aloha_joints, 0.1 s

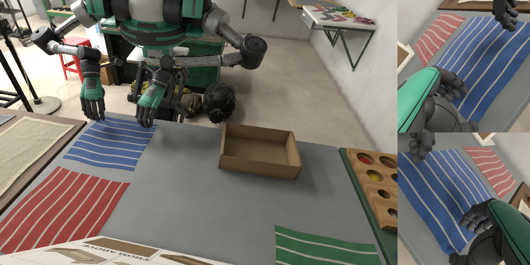R joints 50 52 -62 129 33 -72 48, 432 -92 837, 0 -1 -100, 92 38 0, 47, tips 15 16 124, 21 78 126, 4 78 125, -13 78 121, -28 81 109. L joints 66 58 -79 131 36 -65 57, 429 99 838, 1 0 -100, -93 37 -1, 47, tips 15 -16 124, 21 -78 126, 4 -78 125, -13 -79 121, -28 -81 109. Torso joints 228. Base. Camera 1071 385 1357, -76 -10 -65, -18 98 5
[1.149, 1.016, -1.378, 2.280, 0.624, -1.134, 0.992, 0.49, 0.015, -0.016, 0.124, 0.021, -0.078, 0.126, 0.004, -0.078, 0.125, -0.013, -0.079, 0.121, -0.028, -0.081, 0.109, 0.866, 0.915, -1.079, 2.259, 0.583, -1.255, 0.838, 0.49, 0.015, 0.016, 0.124, 0.021, 0.078, 0.126, 0.004, 0.078, 0.125, -0.013, 0.078, 0.121, -0.028, 0.081, 0.109, 0.228, 0.000, 0.000, 0.000]

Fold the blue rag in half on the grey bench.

[1.138, 1.013, -1.384, 2.275, 0.606, -1.127, 0.997, 0.50, 0.015, -0.016, 0.124, 0.021, -0.078, 0.126, 0.004, -0.078, 0.125, -0.013, -0.079, 0.121, -0.027, -0.081, 0.109, 0.857, 0.911, -1.086, 2.251, 0.570, -1.245, 0.839, 0.49, 0.015, 0.016, 0.124, 0.022, 0.078, 0.126, 0.003, 0.078, 0.125, -0.012, 0.078, 0.121, -0.028, 0.081, 0.109, 0.228, 0.000, 0.000, 0.000]
